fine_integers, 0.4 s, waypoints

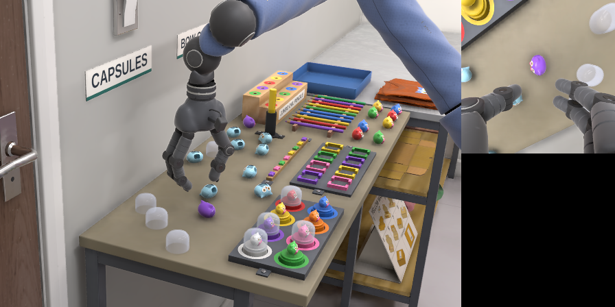R 588 -682 861, 0 0 -100, 97 -25 0, 51, tips 0 -38 176, 15 36 178, -15 36 178. Base. Camera 1520 265 1452, -68 -63 -37, -69 72 5
58844,-68224,86147,-24796,-19206,-13,5111,0,-3759,17645,1517,3608,17793,-1517,3596,17818,0,0,0

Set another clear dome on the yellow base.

67033,-75503,84562,-24895,-19296,-60,5147,0,-3771,17641,1517,3667,17780,-1517,3606,17811,3,-1,3
